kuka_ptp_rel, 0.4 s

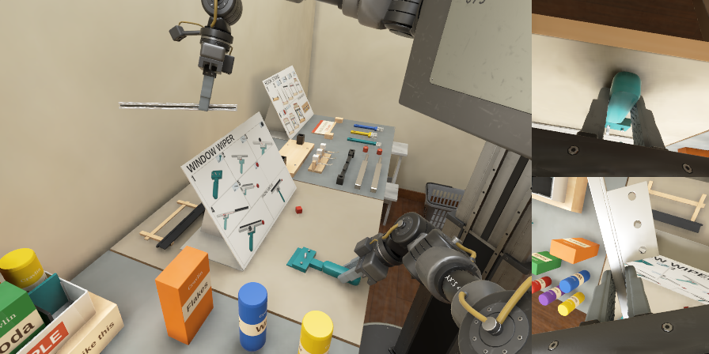R joints 107 56 -99 115 -73 2 -16, 529 -324 384, 29 19 -94, -20 -95 -25, 13. L joints 42 7 -124 104 9 -68 74, 258 -76 18, 37 -43 -82, 75 66 0, 25. Torso joints 894. Base. Camera 630 346 594, -30 -81 -51, -94 34 2

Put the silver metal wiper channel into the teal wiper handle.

R: PTP_REL {A1 3.81, A2 -3.86, A3 -2.15, A4 7.56, A5 1.59, A6 1.31, A7 27.77}
R: GRIP(0.0)
L: PTP_REL {A1 -0.02, A2 0.03, A3 0.14, A4 0.07, A5 -0.16, A6 -0.06, A7 0.01}
L: GRIP(1.4)
